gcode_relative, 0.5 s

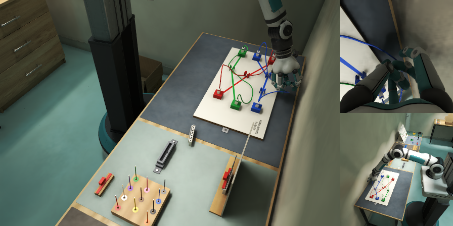R 753 -153 836, 38 -25 -89, 9 -95 30, 19, tips 0 29 98, 21 -7 147, 6 -10 116, -5 -11 115, -21 -7 147. Base. Camera 511 -1080 1582, -19 65 -73, 96 28 -1

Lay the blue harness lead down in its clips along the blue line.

G91 G1 X1.0 Y-1.1 Z-6.2 A0.0 B0.0 C0.0 S23.8
M100 (index) -4.4 1.2 0.2
M100 (little) 4.9 1.5 0.0
